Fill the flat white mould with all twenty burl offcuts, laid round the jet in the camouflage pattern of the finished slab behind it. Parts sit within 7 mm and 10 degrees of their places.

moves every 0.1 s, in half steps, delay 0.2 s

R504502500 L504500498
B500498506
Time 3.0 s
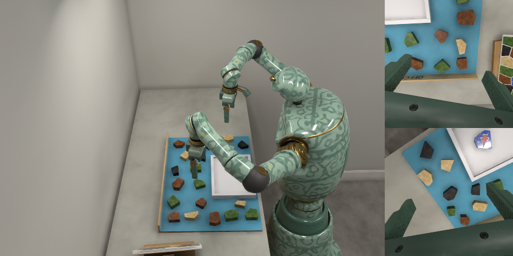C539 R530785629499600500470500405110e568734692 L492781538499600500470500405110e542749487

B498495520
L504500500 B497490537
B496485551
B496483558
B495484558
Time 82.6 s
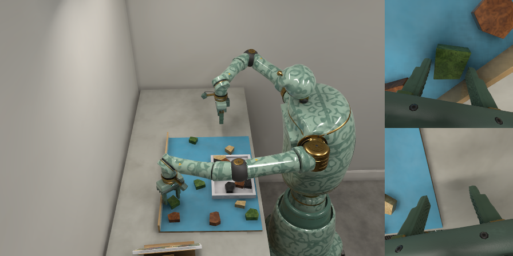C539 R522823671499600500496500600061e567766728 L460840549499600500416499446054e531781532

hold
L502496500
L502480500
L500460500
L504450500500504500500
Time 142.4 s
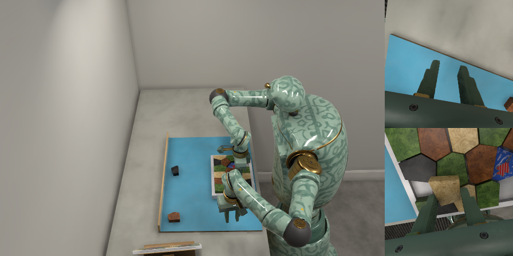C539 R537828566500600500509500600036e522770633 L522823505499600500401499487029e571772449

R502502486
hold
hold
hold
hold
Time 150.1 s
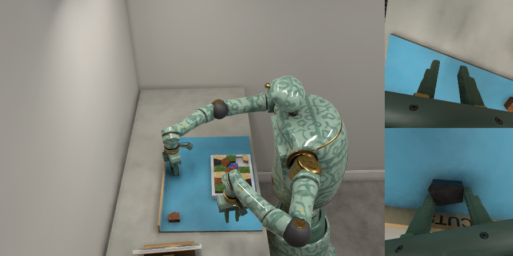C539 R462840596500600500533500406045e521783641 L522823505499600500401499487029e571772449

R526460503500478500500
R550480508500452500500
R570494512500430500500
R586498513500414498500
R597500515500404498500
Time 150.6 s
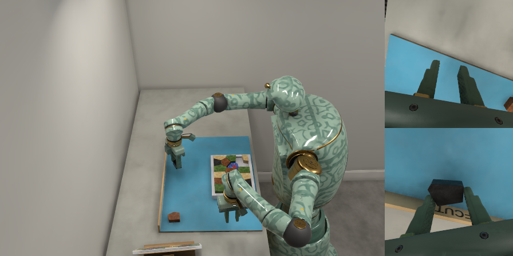C539 R469830597499600500557501418045e522778652 L522823505499600500401499487029e571772449

R599502515502402498500
R599502515502402498500
R596502513500402498500
R596502513500404498500
R596502513502402498500
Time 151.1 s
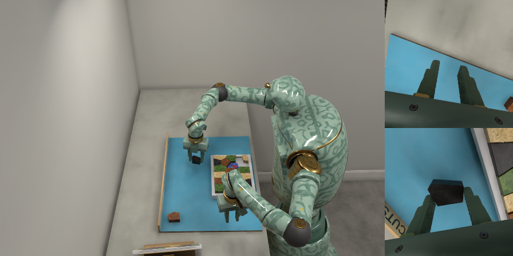C539 R494830601498600500600502495045e525775669 L522823505499600500401499487029e571772449

R597502515502402498500
R596500513500402498500
R596500513500402498500
R596502513502402498500
R594502513502406500500
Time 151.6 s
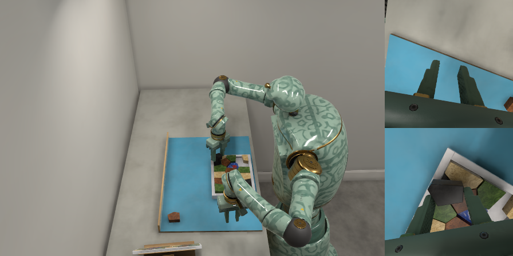C539 R519830605499600500563501577045e529771677 L522823505499600500401499487029e571772449

R588502513500410500500
R572504510500428498500
R546504504500454498500
R524502501500478498500
R510500500500492498500
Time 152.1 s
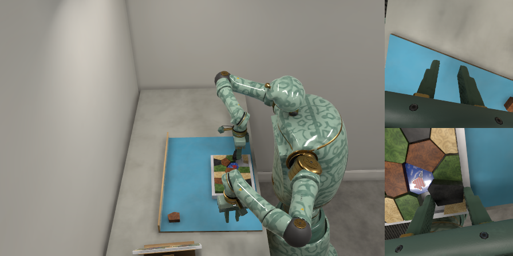C539 R541830608499600500490500600045e530768678 L522823505499600500401499487029e571772449

R504500500500498500500
hold
hold
R500504498
R498508500500498500500
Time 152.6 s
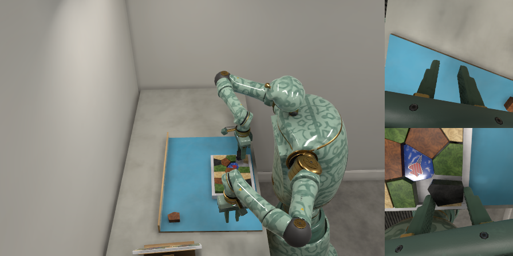C539 R543830608499600500484500599045e530768678 L522823505499600500401499487029e571772449

R500512500
R502516500
R502522500
R502526500
R504522502
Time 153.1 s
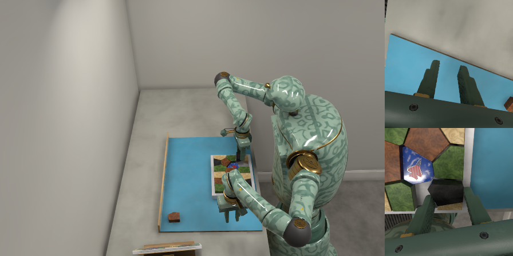C539 R542834608499600500483500599045e530770678 L522823505499600500401499487029e571772449

R504516502
hold
hold
hold
R502502500500500500510 L504500500500500500531
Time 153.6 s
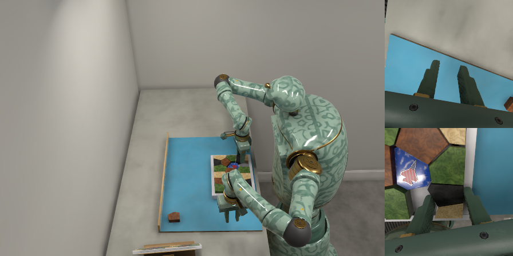C539 R542838609499600500483500599045e529772678 L522823505499600500401499487029e571772449

R502502500500500500505
L502500500
hold
R504490500 L498502506
R504472500 L490502514
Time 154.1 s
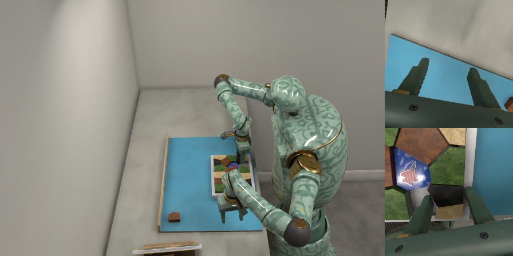C539 R542838609499600500483500599050e530772678 L522823505499600500401499487060e571772449

R500466504 L471504535
R494472514 L444510562
R481480539 L422514575
R464484571 L410514575500498502500
R455486592 L400514563
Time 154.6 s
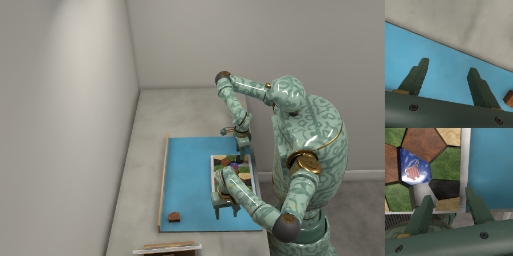C539 R541831611499600500483500599050e533767684 L512825514500600500401500487060e554768457

R451488602 L393514546
R446490606 L387514526502498502500
R444490608 L380516506
R446490608 L388522494
R446488608 L404532487
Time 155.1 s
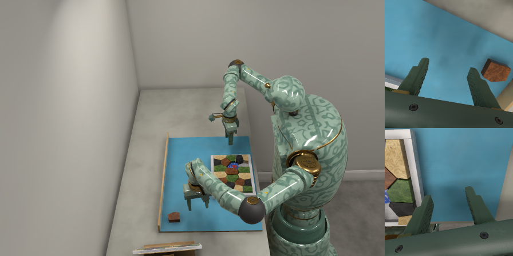C539 R527827638500600499483501599050e556766708 L482829527500600500401501485060e533770476

R446488606 L433532486
R449490602 L468524491
R461492581 L492512494
R476496551 L502504496
R489498524
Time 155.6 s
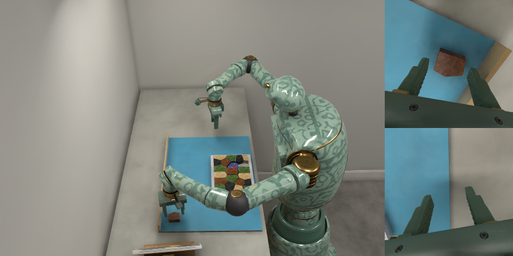C539 R512824666500600499483501599050e569768715 L463836525500600501401500485060e527776486

hold
hold
hold
hold
hold
L506500500
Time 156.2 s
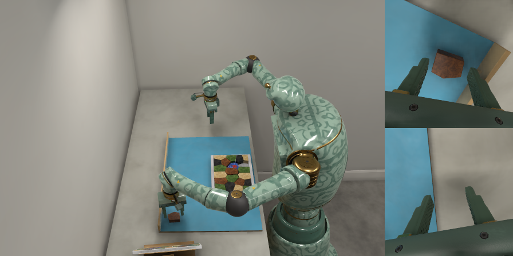C539 R509823671499600500483500599050e570768715 L463836525499600501401500485060e527776485

hold
hold
hold
L504510500500498500500
L504518500500496500500
L504518500
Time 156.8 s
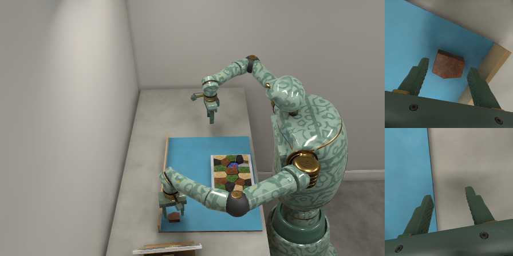C539 R509823671499600500483500599050e570768715 L463837525500600501401500484060e527776485

L504514500
L504508500
hold
hold
L504500500500500502485
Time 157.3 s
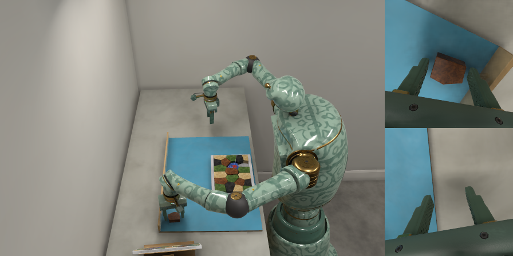C539 R509823671499600500483500599050e570768715 L463840525500600501401500483060e527778485

hold
hold
hold
L504496500
L504480500
L504462502e489480520
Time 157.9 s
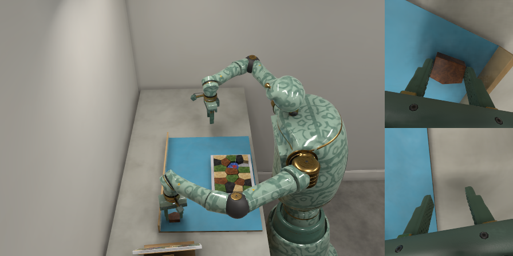C539 R509823671499600500483500599050e570768715 L463840525499600501401499483049e527778485

L506452504
L514452510
L537468529500502498500
L562486550
L580496567500502500500
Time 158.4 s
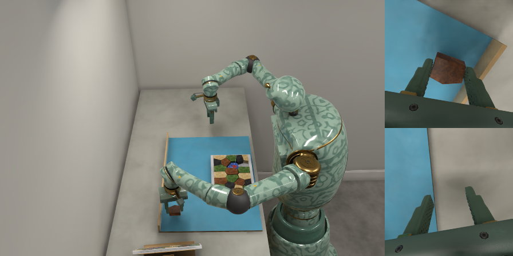C539 R509823671499600500483500599050e570768715 L467829528499600501401499484049e528771484

L591500577500504500500
L597502581500504498500
L597502583500504498500
L597502583
L599502583500504498500
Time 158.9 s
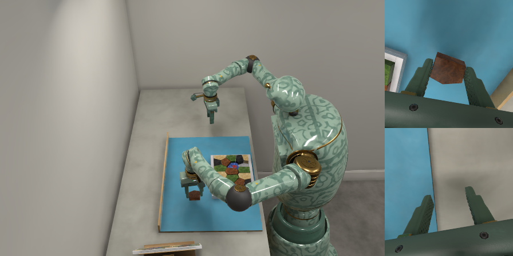C539 R509823671499600500483500599050e570768715 L490829549498600500401498487049e528766485

L597500583
L597500583502504500500
L597502585502504500500
L597502585500504498500
L599502585500504498500
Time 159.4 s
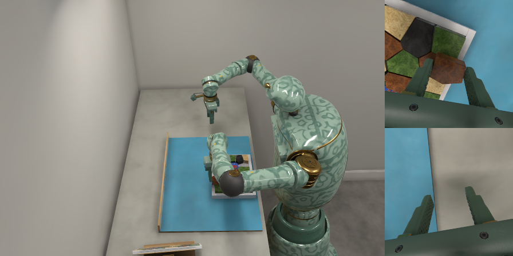C539 R509823671499600500483500599050e569768715 L516829571498600500401498490049e523761501

L597500583502504500500
L593502581502504500500
L585504573
L562502552502502500500
L535502529
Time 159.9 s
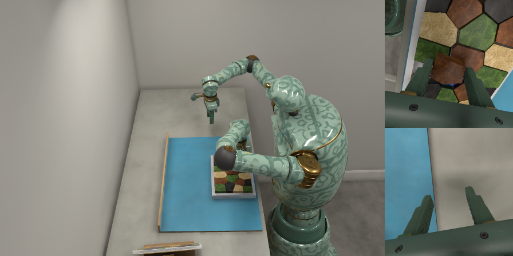C539 R509823671499600500483500599050e569768715 L541830593498600499400498493049e521755528

L516502511
hold
hold
hold
hold
hold
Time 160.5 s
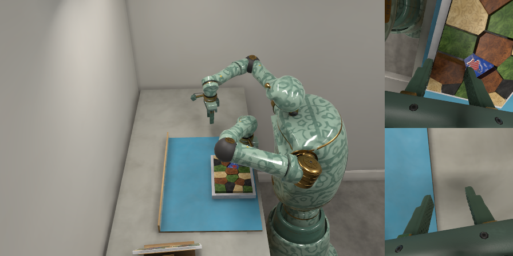C539 R509823671499600500483500599050e570768715 L545830597498600500400498494049e522755533

L500500502
hold
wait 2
L504504498
L506506498500498500500
L504510500
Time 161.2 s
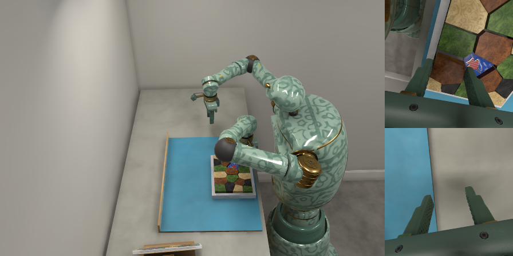C539 R509823671499600500483500599050e570768715 L545830597498600500400498494049e522755533

L504516500
L502522500
L502524498
L502520500
L502514500
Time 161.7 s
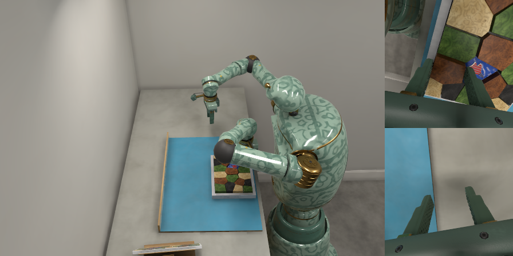C539 R509823671499600500483500599050e570768715 L545835597498600500400498493049e521758534

hold
hold
hold
L504500500500500500515
hold
hold
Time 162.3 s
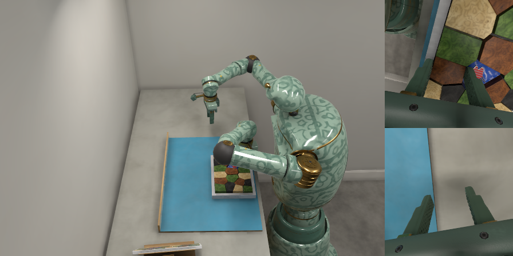C539 R509823671499600500483500599050e570768715 L545837597498600500400498493049e521759534

hold
L502492500
L502474500
L502466494
L499470482
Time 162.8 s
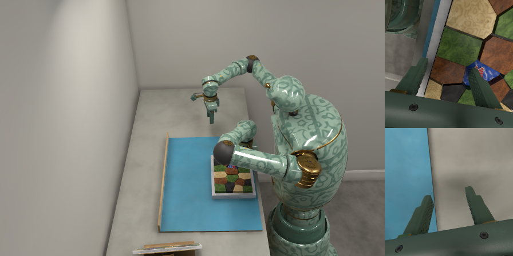C539 R509823671499600500483500599050e570768715 L545835597499600500400499493064e521757534

L490474454
L481474417
L476470389
L474470377
L472470373e539510347
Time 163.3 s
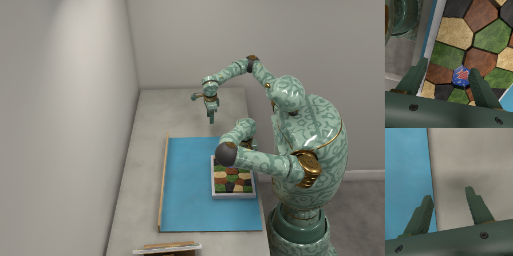C539 R509824671499600500483500599050e570768715 L541826583498600500400498493064e523751513

Re484496493 L472470373e553522350
L472470371498500498500
L472468371
L474470375
L474472381
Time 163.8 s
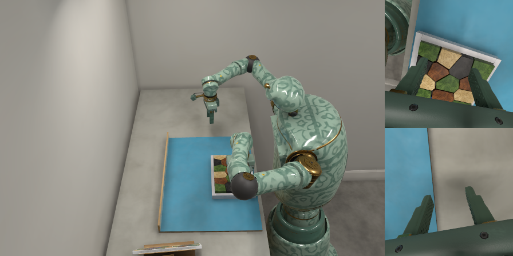C539 R509823671499600500483500599050e570768715 L533818548499600501400499493064e541755472

L479478405
L488488440
L495494470
R502502502
hold
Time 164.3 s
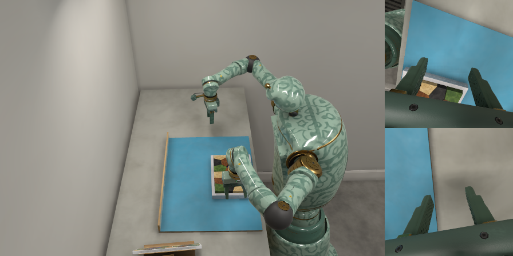C539 R509823671499600500483500599050e570768715 L528812524499600501400499493064e559760456

L502500498
hold
hold
hold
hold
